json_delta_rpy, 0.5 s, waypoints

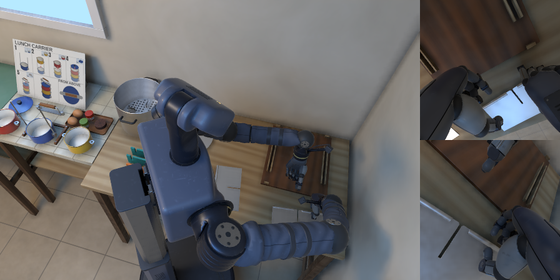R 572 -64 17, -10 -18 -98, 47 86 -20, 11, tips 17 28 106, 18 66 107, 6 43 74, -10 40 66, -21 39 60. L 529 27 113, -37 -73 -58, -27 -51 82, 27, tips 15 -18 124, 15 -76 126, 6 -44 75, -10 -40 66, -21 -39 60. Base. Camera -55 -466 1325, 21 56 -80, 94 -33 1

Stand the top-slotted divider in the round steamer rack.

{"right": {"position": {"x": 0.1, "y": -1.1, "z": -20.4}, "rotation": {"roll": 0.0, "pitch": -0.2, "yaw": 0.0}, "thumb": {"thumb_x": 0.0, "thumb_y": -0.2, "thumb_z": 0.1}, "index": {"index_x": -0.1, "index_y": 0.1, "index_z": 0.0}, "middle": {"middle_x": 0.0, "middle_y": 0.4, "middle_z": 0.1}, "ring": {"ring_x": 0.0, "ring_y": 0.0, "ring_z": 0.3}, "little": {"little_x": 0.2, "little_y": 0.0, "little_z": 0.4}}, "left": {"position": {"x": -0.3, "y": -0.5, "z": -0.2}, "grip": 0.29, "thumb": {"thumb_x": -0.2, "thumb_y": 0.8, "thumb_z": 0.1}, "middle": {"middle_x": 0.0, "middle_y": -0.1, "middle_z": -0.5}, "ring": {"ring_x": 0.0, "ring_y": 0.0, "ring_z": -0.1}, "little": {"little_x": 0.5, "little_y": -0.1, "little_z": -0.6}}}
